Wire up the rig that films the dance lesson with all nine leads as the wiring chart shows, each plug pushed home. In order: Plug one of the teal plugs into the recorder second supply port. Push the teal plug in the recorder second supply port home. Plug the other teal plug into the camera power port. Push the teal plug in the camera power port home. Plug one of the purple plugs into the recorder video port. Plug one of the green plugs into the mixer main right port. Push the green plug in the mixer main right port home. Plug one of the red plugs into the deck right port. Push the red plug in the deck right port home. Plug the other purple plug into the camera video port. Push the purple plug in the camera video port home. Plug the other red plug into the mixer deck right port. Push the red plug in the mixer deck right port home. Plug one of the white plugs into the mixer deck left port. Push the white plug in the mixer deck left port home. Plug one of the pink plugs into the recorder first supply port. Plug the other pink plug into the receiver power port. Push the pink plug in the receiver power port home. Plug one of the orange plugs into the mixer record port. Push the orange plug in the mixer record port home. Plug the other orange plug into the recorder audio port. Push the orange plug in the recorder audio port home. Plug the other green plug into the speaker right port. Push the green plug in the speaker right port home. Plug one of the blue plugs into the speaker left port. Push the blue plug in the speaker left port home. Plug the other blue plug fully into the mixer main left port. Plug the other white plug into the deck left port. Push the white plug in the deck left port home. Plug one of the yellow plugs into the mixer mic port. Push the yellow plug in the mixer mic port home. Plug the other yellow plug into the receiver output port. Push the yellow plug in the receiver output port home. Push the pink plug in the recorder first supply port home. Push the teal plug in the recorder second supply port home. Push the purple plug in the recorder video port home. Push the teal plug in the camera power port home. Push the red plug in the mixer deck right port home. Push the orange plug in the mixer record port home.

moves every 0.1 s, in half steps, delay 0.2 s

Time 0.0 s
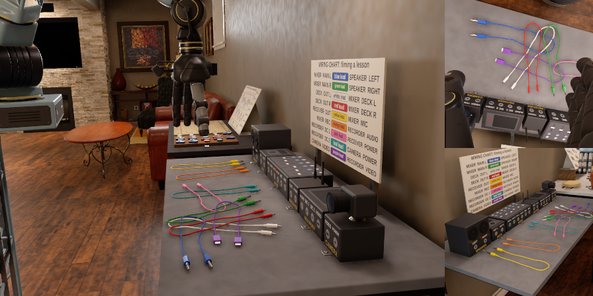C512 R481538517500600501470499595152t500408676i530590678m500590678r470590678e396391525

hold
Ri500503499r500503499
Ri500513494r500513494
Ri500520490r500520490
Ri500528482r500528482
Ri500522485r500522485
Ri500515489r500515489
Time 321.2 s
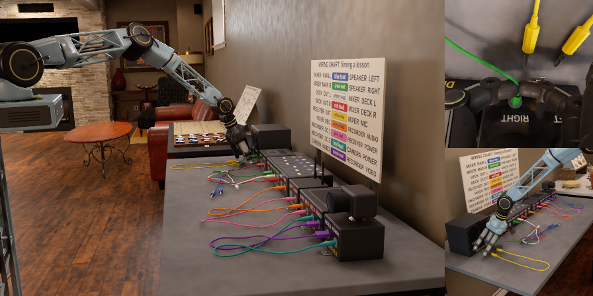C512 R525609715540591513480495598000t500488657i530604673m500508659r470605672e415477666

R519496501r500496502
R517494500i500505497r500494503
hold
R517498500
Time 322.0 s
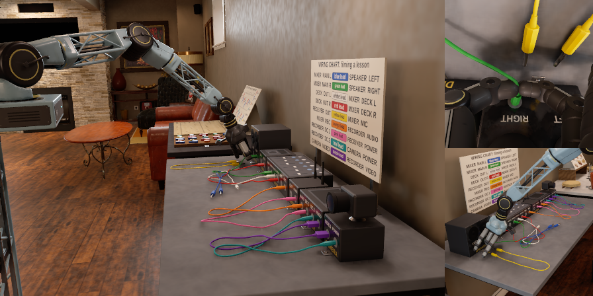C512 R525609715540591513480495598000t500488657i530608670m500508659r470595677e415477666

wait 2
R510496500t500515490i500501499m500475483r500502498
R504496498t500504496i500505496m500490493r500514492
R501496498t500491500i500514489m500508499r500520488
R500494497t500487501m500515501r500522486
R497488498t500486501m500516501r500519487e496492502
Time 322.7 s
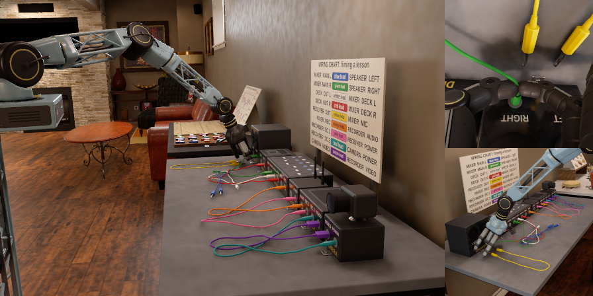C512 R525609715541590513480495598000t500486657i530609670m500509659r470606670e415476666

R494482498t500491501m500511502e490486503
R493476500t500496501m500504501e488480504
R492468494i500505496r500502498
R484452474500510500500m500499500
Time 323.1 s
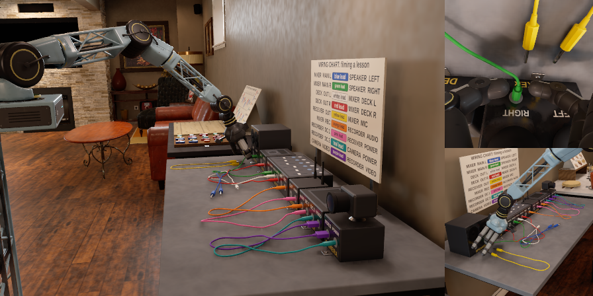C512 R524606715540591513480495598026t500474658i530618663m500524660r470624658e413473666

R475440448500524500500t500501500i500505496
R470442425500540500500i500504496
R471458409502552501500i500503497
R473478406502560501500e430496537
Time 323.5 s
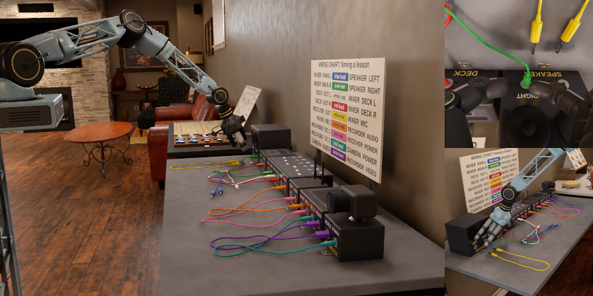C512 R520595705542590507495494600026t500474658i530623659m500523660r470624657e405461668

R474492408500562500500
R472498414498564499500
R473500413498564499500
R474500411498564499500
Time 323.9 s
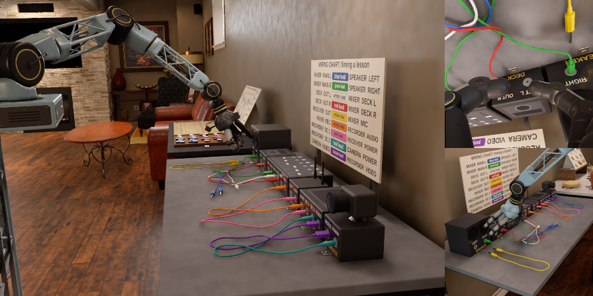C512 R514592686541591491538492592025t500475658i530624657m500523660r470625657e393462674

R474500411498564499500
R474500411498564499500e476544520
R474502411500562500500e484542516
R473502410500562500500e495540511
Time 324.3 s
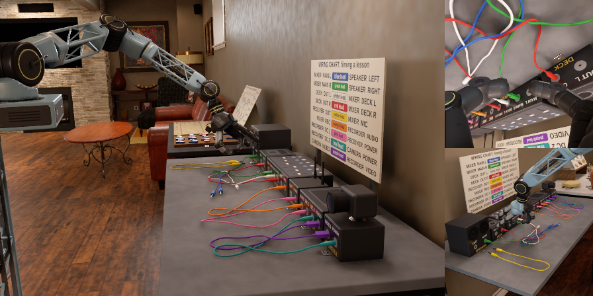C512 R508592667534590474575491565025t500475658i530625657m500523660r470625657e387469679

R474502411498564499500e504534505
R473502410498564499500e512530501
R473500410498564499500e520524497
R474498411498562499500e526524494
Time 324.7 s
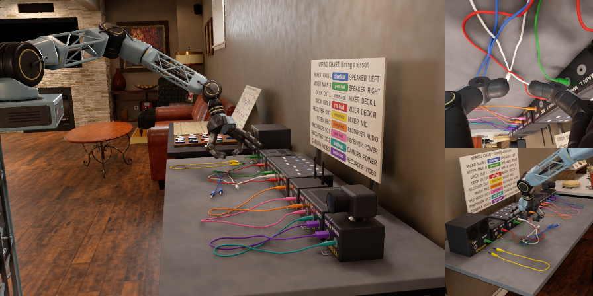C512 R502592648520590462596490525025t500475658i530625657m500523660r470625657e387475680

R473502410498562499500e530526492
R474512408498562499500
R474520408500558500500
R477536415500548500500
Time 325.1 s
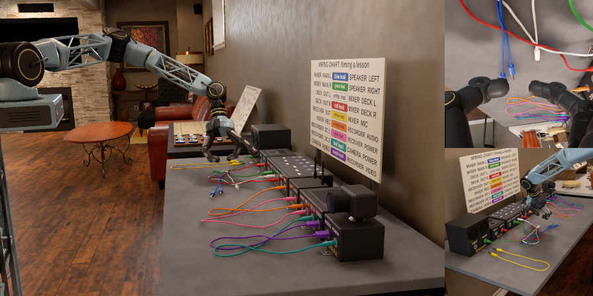C512 R496593629502590457597488480025t500475658i530625657m500523660r470625657e393480679

R479548429500538500500e540534484
R482548446499526502500e530540489
R487536459498518499500
R493520478
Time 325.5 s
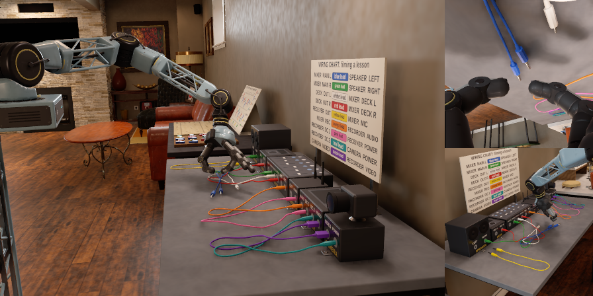C512 R491601614489590458587488453025t500475658i530625657m500523660r470625657e401486675

R497506493500502500500
hold
hold
R497506493498490499500
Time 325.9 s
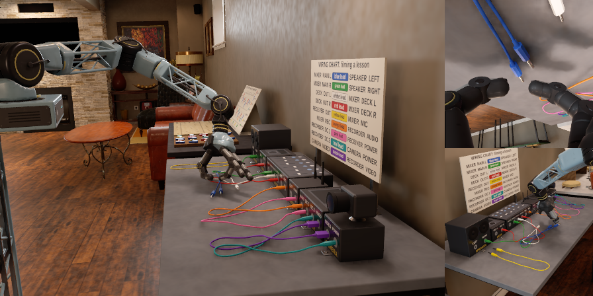C512 R490604611488590458585488449025t500475658i530625657m500523660r470625657e403488675

R494514488500480497500
R490522483498470496500
R488526479498466496500
R488530479499464494500e474498513
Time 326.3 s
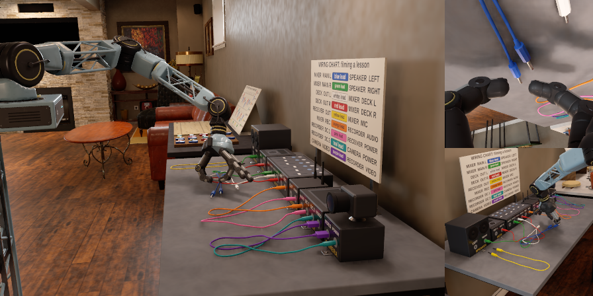C512 R490607609495590456591486461025t500475658i530625657m500523660r470625657e400487676

R488528482499468494500e478498511
R491526489498480496500
R494522498500492497500
R487516501
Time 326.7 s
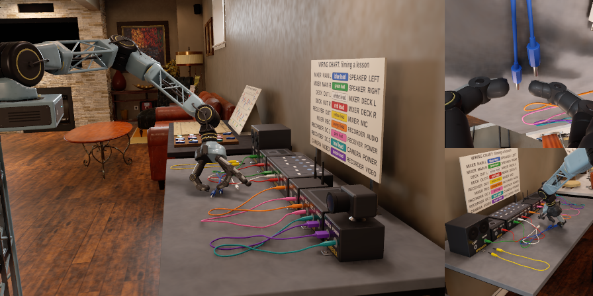C512 R487613605507589455597483481025t500475658i530625657m500523660r470625657e396487678

R479508502
R480502503
R487502505
R495502514
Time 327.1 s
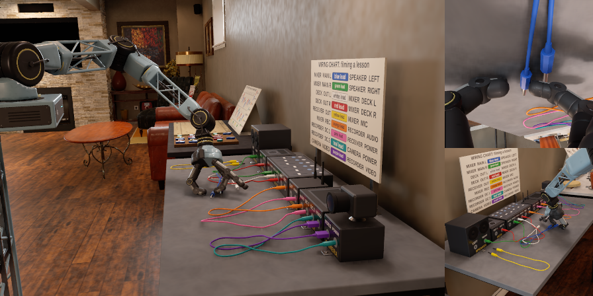C512 R484615606508589456597482482025t500475658i530625657m500523660r470625657e395487679

R503502524
R506502526
R507502522
R504502512
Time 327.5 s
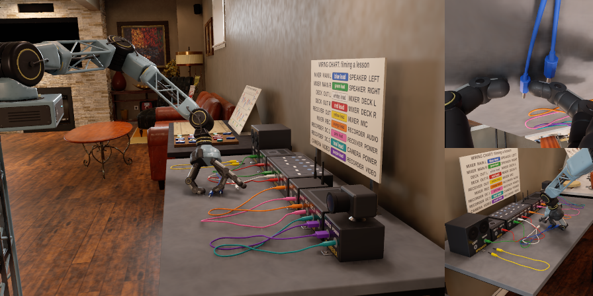C512 R484615610508589456597483482025t500475657i530625657m500523660r470625657e393487680

Rt500499501
hold
hold
R504502498t500502501m500496500
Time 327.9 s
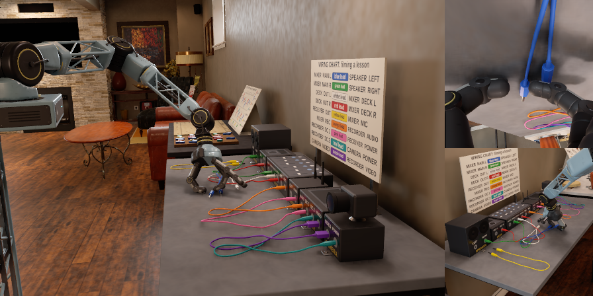C512 R484615611508589456597483482024t500476657i530625657m500523660r470625657e392488680

R508502499t500504500m500495500
R510502497m500495500
Rt500504500m500495500
R501500498m500495500
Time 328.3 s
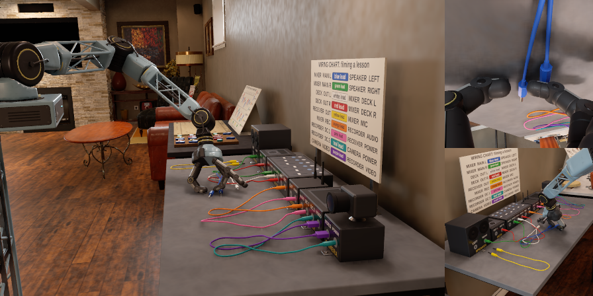C512 R486615611508589456597483482017t500478657i530625657m500519660r470625657e393488679

Rt500503500m500495500
Rt500503500m500495500
Rt500504500m500495500
Rt500504500m500495500
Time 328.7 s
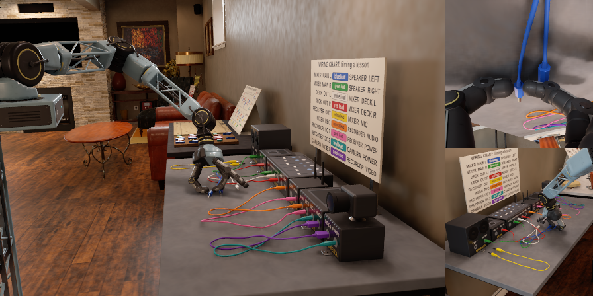C512 R486615611508589456597483482009t500481658i530625657m500514660r470625657e393488679

Rt500502498i500499501m500495497r500499501
Rt500509494i500494505m500484489r500495505
Rt500515490i500493506m500474481r500493506
Rt500518488i500492506m500471478r500493506
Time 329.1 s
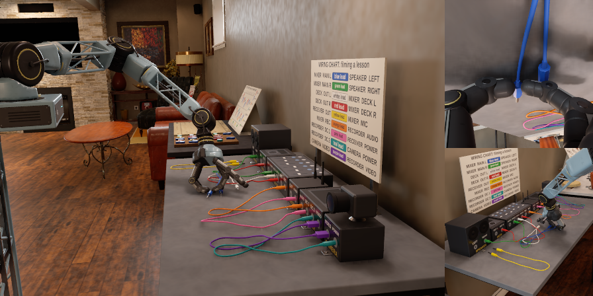C512 R486615611508589456597483482007t500482658i530623658m500513661r470624658e393488679

Rt500519488i500492506m500470478r500492506
Rt500520487i500492506r500492506
Ri500492505r500492506
R500496500i500492505r500492505
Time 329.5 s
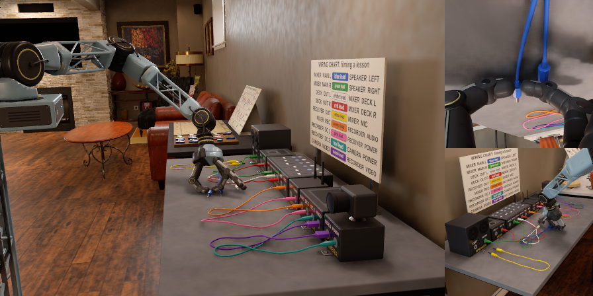C512 R486615611508589456597483482007t500482659i530614666m500512660r470614665e393488679

R501488498i500492505r500492505e493498503
R501482498i500492505r500493504
R498478499i500492505r500493504
R498476499t500518488i500491504m500475483r500493504
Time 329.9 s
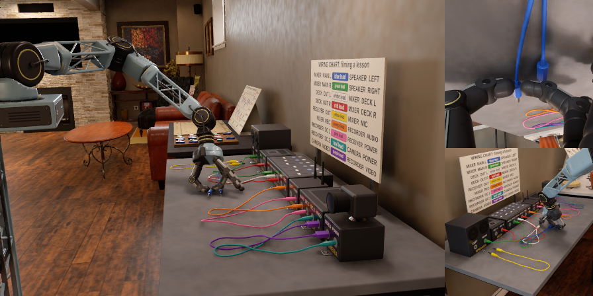C512 R486613611508589456597483482006t500482659i530604672m500512660r470605671e392487680

R500478500t500515490i500492504m500480488r500492504
R500486500t500511492i500493503m500485491
Ri500495502m500486492
Ri500498501
